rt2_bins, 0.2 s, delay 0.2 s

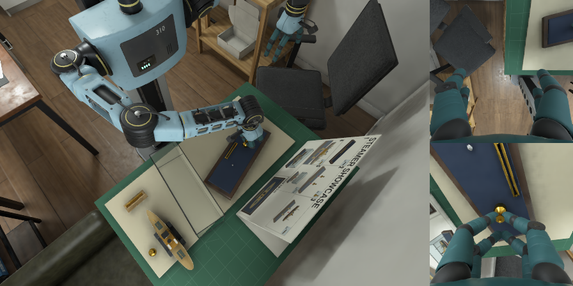R 500 98 898, 3 17 -99, -98 18 0, 4, tips 19 -12 131, 19 8 131, -19 6 130, -19 -6 130. L 378 366 1083, 0 0 -100, 0 -100 0, 112, tips 19 66 131, 19 -66 131, -19 -66 131, -19 66 131. Base. Camera 702 -278 1687, -32 30 -90, 69 72 0

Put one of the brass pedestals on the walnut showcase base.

0 128 128 127 128 128 128 255 128 128 128 128 128 128 128 128 128 128 128 128 128 128 128 128 128 128 0 128 128 128 128 128 128 128 128 128 128 128 128 128 128 128
